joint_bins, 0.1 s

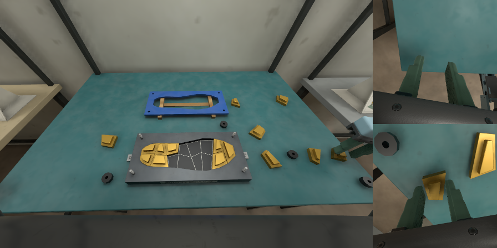R joints 113 93 -79 115 91 -93 -136, 381 -497 36, -1 -1 -100, 35 93 -2, 30. L joints 121 98 -68 128 104 -107 22, 317 456 126, -1 0 -100, -17 -99 0, 32. Torso joints 346. Base. Head 0 52. Camera 210 0 390, 62 0 -78, 0 -100 0

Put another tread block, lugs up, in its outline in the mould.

127 128 128 129 128 129 128 69 128 128 128 128 128 128 128 73 128 128 128 128 128 128
